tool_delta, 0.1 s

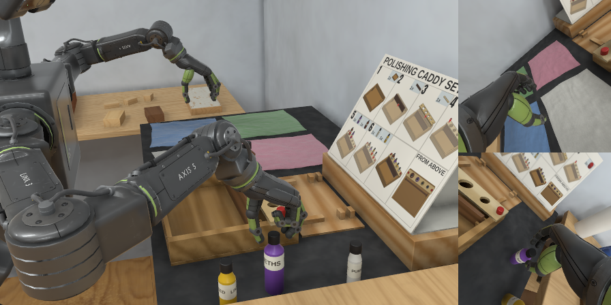R 59 464 729, 0 100 0, 93 0 36, 38, tips 15 20 124, 24 74 125, 6 73 125, -10 40 66, -21 39 60. L -106 401 1404, 0 100 0, -98 0 -21, 65, tips 15 -7 124, 21 -87 125, 4 -87 125, -13 -87 122, -28 -90 109. Base. Camera 591, -2 39 92, 100 5 0

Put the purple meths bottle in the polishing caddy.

R500499505500500500501t500500500i500501500m500500500r500500499l500500500 L500500500500500500499t500500500i500500500m500500500r500500500l500500500 B500500500
